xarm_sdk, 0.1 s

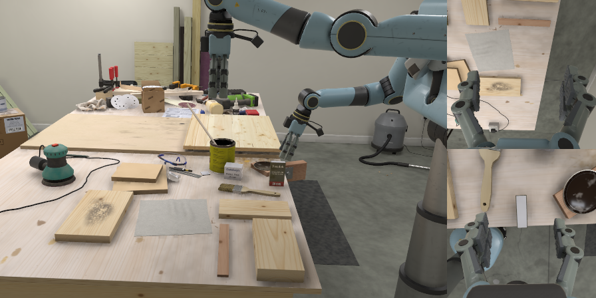R 384 -449 134, 34 0 -94, 0 -100 0, 85. L 629 -4 452, 0 0 -100, 0 100 0, 104. Camera 605 1017 660, 1 -94 -33, -100 -2 3
right.set_servo_cartesian([383.7, -449.4, 134.4, 179.9, -19.9, 0.0])
right.set_gripper_position(697)
left.set_servo_cartesian([628.6, -4.0, 451.8, 180.0, 0.0, -180.0])
left.set_gripper_position(850)

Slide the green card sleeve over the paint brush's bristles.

right.set_servo_cartesian([393.5, -450.8, 109.9, 179.9, -19.8, 0.0])
right.set_gripper_position(379)
left.set_servo_cartesian([629.0, -4.1, 451.5, 180.0, 0.0, -180.0])
